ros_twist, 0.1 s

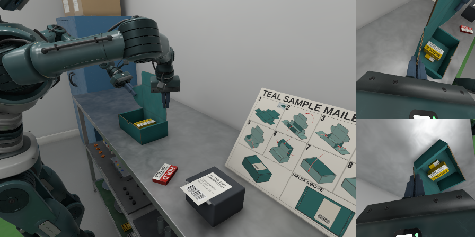R 514 -138 163, 12 21 -97, -89 45 -1, 2. L 497 138 147, 39 -65 -66, -86 -50 -1, 2. Base. Camera 78 -884 474, 51 76 -40, 83 -56 -1

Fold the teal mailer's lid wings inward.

right_twist: {linear: {x: -0.016, y: 0.008, z: 0.003}, angular: {x: 0.00, y: -0.02, z: -0.41}}
right_gripper: {position: 0.000}
left_twist: {linear: {x: -0.030, y: -0.013, z: -0.001}, angular: {x: 0.01, y: 0.04, z: 0.34}}
left_gripper: {position: 0.000}
cmd_vel: {linear: {x: 0.000, y: 0.000}, angular: {z: 0.00}}
